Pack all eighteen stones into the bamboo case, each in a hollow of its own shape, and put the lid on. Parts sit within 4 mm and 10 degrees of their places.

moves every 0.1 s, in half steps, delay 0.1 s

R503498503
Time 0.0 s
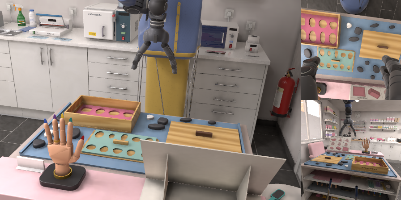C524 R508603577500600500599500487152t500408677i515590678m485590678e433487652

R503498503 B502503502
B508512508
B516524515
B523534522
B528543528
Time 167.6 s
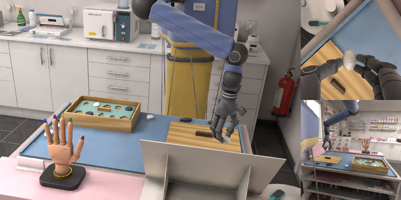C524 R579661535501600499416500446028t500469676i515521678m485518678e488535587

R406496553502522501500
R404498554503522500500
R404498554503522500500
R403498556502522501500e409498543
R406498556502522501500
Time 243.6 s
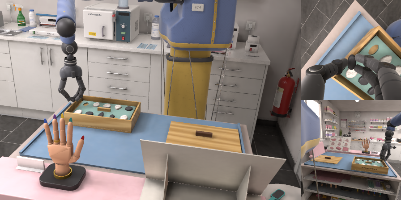C524 R408662617500600500592500539015t500482676i515519677m485519678e386539717

R530500532500536500500
R529500531500536500500
R532500531500536500500
R532500531501534498500
R532500533501530498500
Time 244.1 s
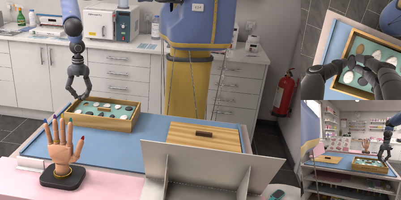C524 R416663625500600500600500506015t500482676i515519677m485519678e386539722

R529500531500520500500e500508524
R524500527500510500500
R517498515
R508498507
hold
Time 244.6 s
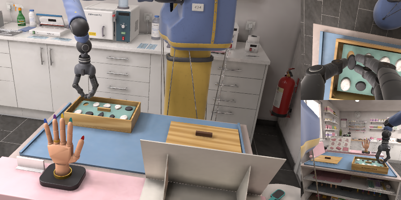C524 R422663631500600500600500493015t500482676i515519677m485519678e386540725

hold
R500500500499504502500
R498506499499508504500
R500514500501512508500
R500520500501512508500
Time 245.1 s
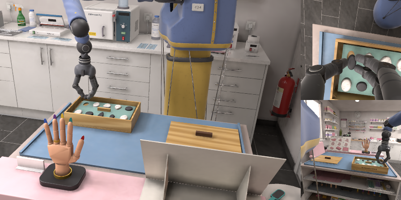C524 R421665631498600500599502489015t500482676i515519677m485519678e386540722

R502524501500508506500i500482493
R500526503
R500518503
R503512503
hold
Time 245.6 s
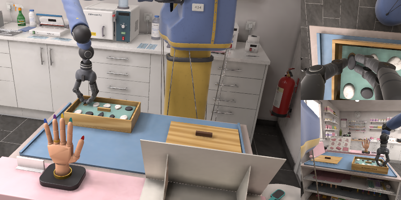C524 R420671630494600501599506484015t500482676i515519677m485519678e386539718

hold
hold
Rt500511496i500491497m500492497
Rt500499500i500499500m500499500
Rt500499500i500501500m500501500
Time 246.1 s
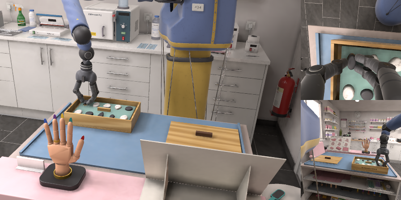C524 R421672631494600501599506484015t500481676i515519677m485519678e386539718

Rt500498500i500503500m500503500
Rt500498500i500504500m500504500
hold
Rt500497500i500501500
Rt500497500
R502490501
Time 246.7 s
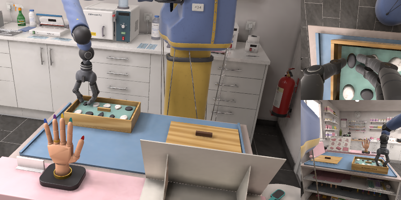C524 R421672631494600501599506484024t500477677i515523678m485524678e386539718

R502476501
R515466498i500501500
R537464488498498496500
R564472476498494490500
R586482466499488486500
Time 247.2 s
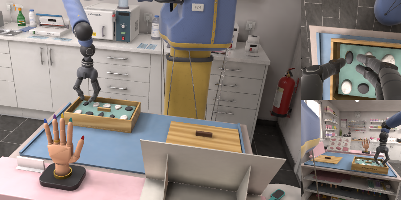C524 R424666629496600500599504484026t500475677i515524678m485524678e386539719

R598490461500480484500
R602494459501474487500
R604496461499470492500
R607496461498466496500
R607496461498464499500
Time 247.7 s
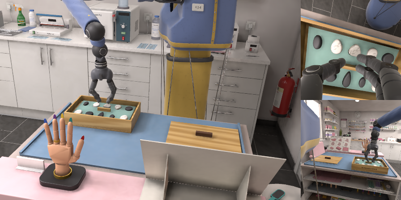C524 R452664618507600501600493507026t500475677i515524678m485524678e388537694

R607496461500464500500
R607496461501464498500
R605496459500464497500e542476380
R605496459498464499500e552468380
R605494459500464500500
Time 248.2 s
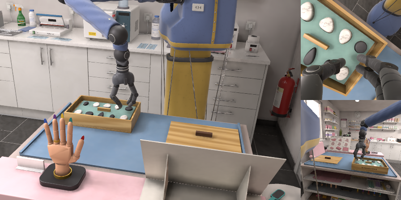C524 R480664606506600503592493539026t500475677i515524678m485524678e400533661

R605498462500464500500
R605500462498464499500
R605502462498464499500e570496399
R604504461500464500500e579498399
R605504459500464500500e582500404
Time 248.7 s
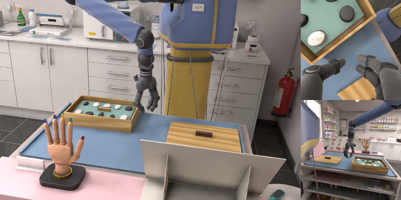C524 R507665595505600505573493568026t500475677i515524678m485524678e420531630

R605506462500464500500e584502411
R604502461498464499500e588500418
R604506464498464499500e587506425
R604506464498466499500e591510430
R604506461498466499500e595508434
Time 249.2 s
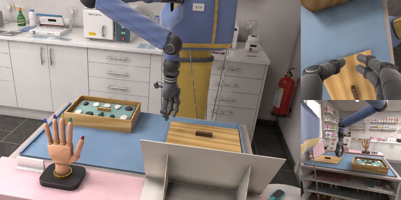C524 R533667585503600506549493587026t500475677i515524678m485524678e440531611

R604506461498468499500e597504439
R605508462500472500500
R598510464500480500500
R589512469498486499500
R571510474498492499500
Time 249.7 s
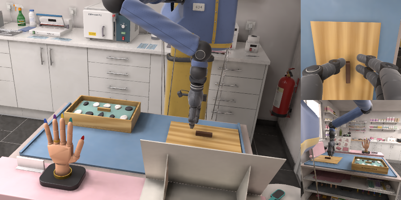C524 R560670574501600508524492597026t500475677i515524678m485524678e468533594

R551506481
R529502491
hold
R502498501
hold
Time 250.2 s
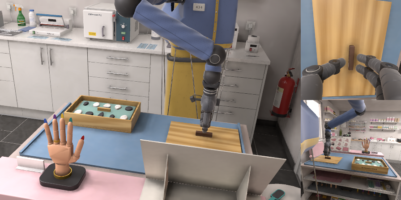C524 R572672569501600507520492598026t500475677i515524678m485524678e479536590

hold
hold
R505506504e504504498
R506516508500498500500e508508494
R506528508
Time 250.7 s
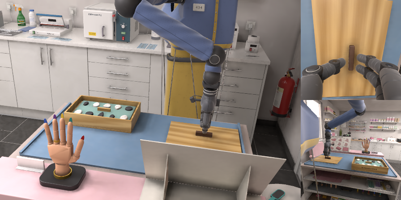C524 R572673569502600507520493598026t500475677i515524678m485524678e479536589

R505532504497498500500
R502528504
R502518504
R502508501500500500500
hold
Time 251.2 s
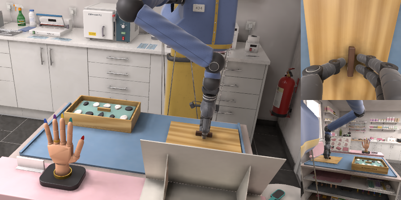C524 R572680570501600506519494598026t500476676i515524678m485524678e481541589

hold
Rt500503500i500497500m500496500
Rt500504500i500496500m500495500
Rm500495500
Rt500504501i500496501m500495500
Rt500504501i500496501m500499500
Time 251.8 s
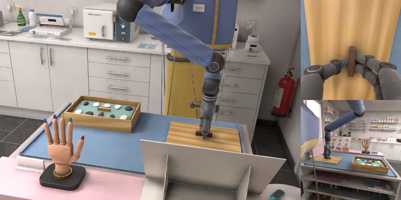C524 R572680569501600506519494598019t500479676i515521678m485520678e481541589

Rt500504500i500495500
Rt500505500i500500499
Rt500505500
Rt500501500i500497499m500498499
Rt500510495i500487496m500489496
Rt500521489i500477492m500479492
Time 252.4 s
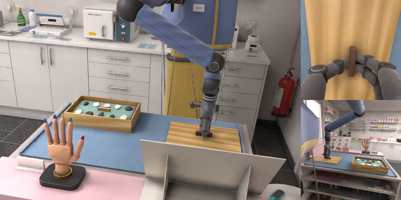C524 R572680570501600506519494598012t500484676i515519678m485519678e481541589

Rt500529484i500473489m500474489
hold
R500490503
R500478503
R497462503
R493448505
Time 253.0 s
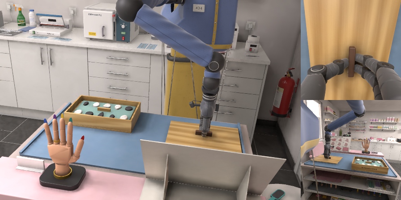C524 R572679570501600507519493598009t500485676i515517678m485517678e481540589

R481436507
R469432510
R461434511e457456518
R454442513e452458521
R448450513
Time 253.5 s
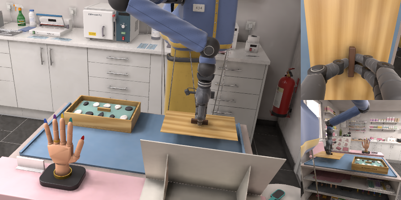C524 R563662572502600506519494598009t500485676i515517678m485517678e469528594

R443458516
R437466517
R433478518e437490535
R430488519e439492537
R432492520e440496538
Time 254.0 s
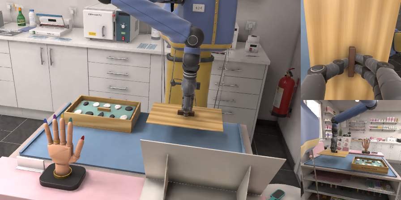C524 R547656576502600506519493598009t500485676i515517678m485517678e455524601

R432496520e442498539
R432496520e443496540
R430494519
R430492519
R430494519
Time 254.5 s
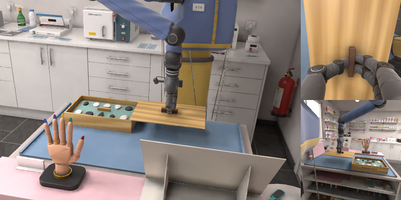C524 R526656581502600507519493598009t500485676i515517678m485517678e436523615

R430494519502498501500
R430494519e449498549
R433494518e451498550
R432494520499500502500e450504554
R429492520e450504557
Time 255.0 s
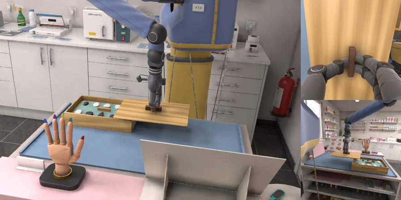C524 R509656585502600507518493598009t500485676i515517678m485517678e425523625

R430492519e454500555
R432494520e455504557
R432494520e457506558
R430494519e458508559
R432492517e461510559
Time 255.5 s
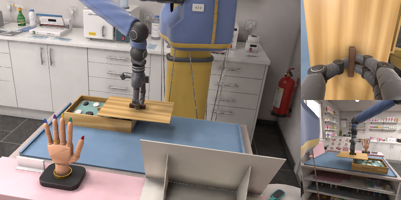C524 R489656590502600507518493598009t500485676i515517678m485517678e412524641

R430494519e464510559
R432494520e467508559
R432494520e464506562
R432494520
R430496519
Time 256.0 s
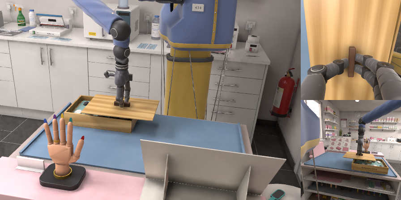C524 R470656595502600507518493598009t500485676i515517678m485517678e401526658

R432502520
R433500518
R442502518
R453502514
R467502511
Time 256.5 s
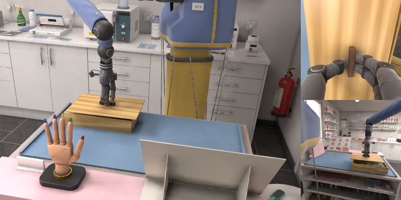C524 R451658600502600507518493598009t500485676i515517678m485517678e394529675

R478502507
hold
R499496502
hold
hold
R503492508
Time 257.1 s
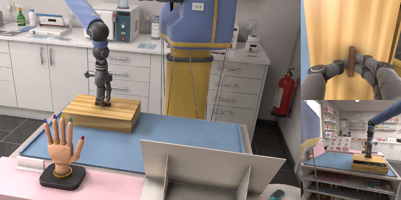C524 R448660600501600507518493598009t500485676i515517678m485517678e393530677

R504492517
R502494525
R502496531502500501500
R502496534
R503496532500500503500
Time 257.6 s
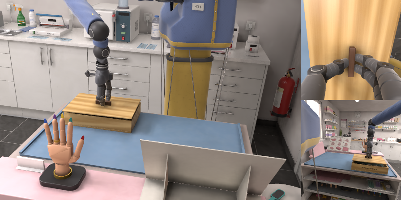C524 R448660605501600507518493598009t500485676i515517678m485517678e392531680

R503498527
R503500518
R502504510
R502504504
R502504501
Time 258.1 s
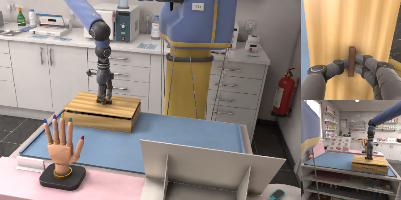C524 R448662610500600507518493598009t500485676i515517678m485517678e391532684

R502504501
R503504503
R503502503
R502498501
hold
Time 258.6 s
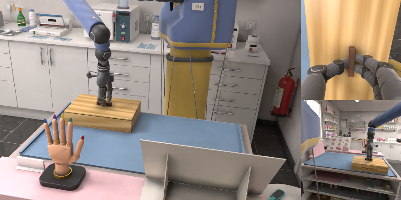C524 R448664610500600507518493598009t500485676i515517678m485517678e391533683

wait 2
R503496503t500515493i500487495m500488496
Rt500501500i500499500m500499500
Rt500498500i500501500m500501500
Rt500498500i500503500m500503500
Rt500497499i500503499m500504499
Rt500492500i500508500m500508500
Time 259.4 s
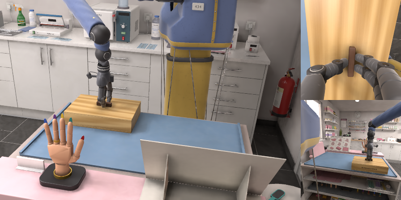C524 R448664610500600507518493598014t500482676i515519679m485519678e391533683

Rt500482500i500515500m500515500
Rt500476500i500521500m500522500
Rt500471500i500525500m500526500
Rt500468499i500523500m500523500
Rt500472499
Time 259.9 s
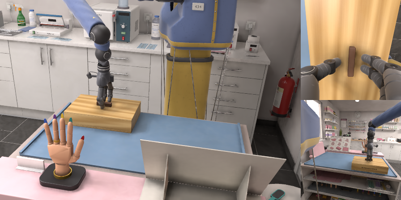C524 R448664610500600507518493598067t500455676i515544679m485545678e391533683

Rt500479498
hold
Rt500502501
Rt500510502
Rt500512502
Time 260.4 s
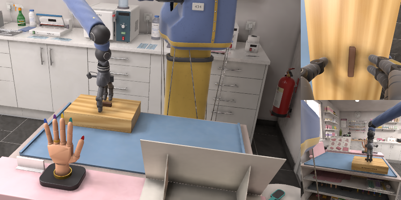C524 R448664610500600507518493598102t500431675i515555679m485555678e391533683

Rt500510501
Rt500508501
Rt500506500
Rt500505500
Rt500504500
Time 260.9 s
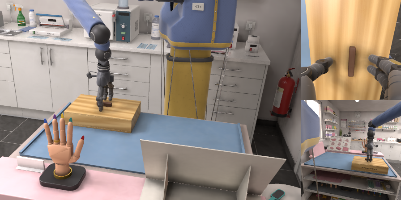C524 R448664610500600507518494598089t500444677i515555679m485555678e391533683

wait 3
Rt500501500
hold
R500492503
R500480503t500499500
R503460503500500500500
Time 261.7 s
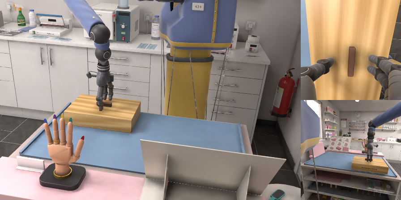C524 R448663610500600507518493598087t500445677i515555679m485555678e391533683

R506440505497500500500t500498500
R516436522497500500500
R530442545497500500500
R544456565496500502500t500499500
R555472580494500500500
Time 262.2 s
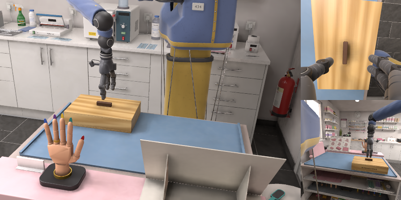C524 R454649618500600503519497598089t500444677i515555679m485555678e388533694

R558484583496500499500
R555488577497500500500
R545492561
R531494543500500500500
R519496524
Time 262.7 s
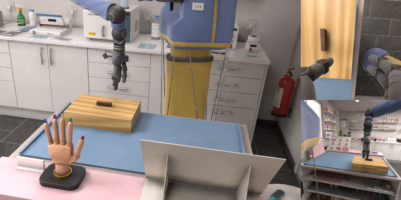C524 R466646636499600500519500598089t500443677i515555679m485555678e387535702

R508496512
R503496505501500498500
hold
hold
hold
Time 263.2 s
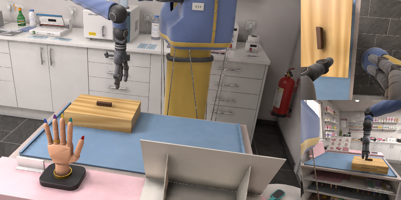C524 R466646637500600500519500598089t500443677i515555679m485555678e387535702

hold
hold
hold
hold
hold
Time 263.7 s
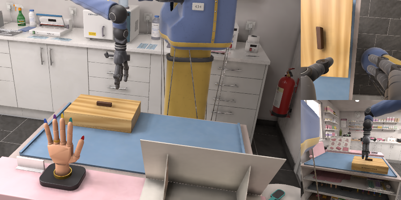C524 R467646637500600500519500598089t500443677i515555679m485555678e387535702

hold
hold
hold
hold
hold
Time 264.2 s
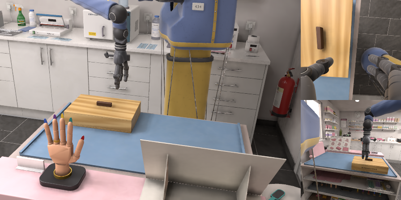C524 R467646637500600500519500598089t500443677i515555679m485555678e387535702

done
